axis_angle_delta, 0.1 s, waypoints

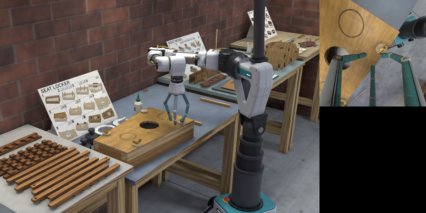R 404 -96 128, 0 0 -100, -47 88 0, 46, tips 0 -29 199, 24 18 200, -25 15 199. Base. Camera 1268 1604 971, -38 -84 -37, -91 41 1

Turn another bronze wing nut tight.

position: -0.3 1.6 1.6; rotation: 0.00 0.00 1.00 32.5; gripper: 4.2; thumb: 0.0 0.0 0.0; index: -0.3 -0.8 -0.2; middle: 0.0 0.0 0.0
base: -0.1 0.0 0.0
